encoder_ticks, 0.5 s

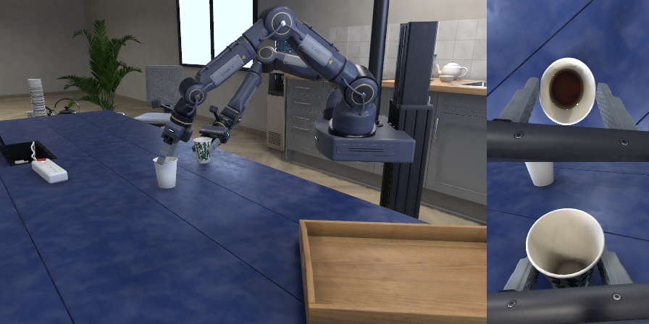R joints 2 76 18 78 85 23 27, 602 124 801, 35 84 -43, 92 -38 0, 58. L joints 9 50 -21 71 15 30 144, 652 393 846, 43 -2 -90, -4 -100 0, 65. Torso joints 497. Camera 261 1496 1172, 13 -95 -29, -99 -13 -1
2070,2918,2251,2936,3017,2312,2355,58,2148,2622,1811,2853,2220,2393,3688,65,497

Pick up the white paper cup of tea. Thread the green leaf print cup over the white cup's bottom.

1991,2881,2188,2915,2882,2397,2528,57,2152,2547,1840,2857,2204,2481,3605,64,497
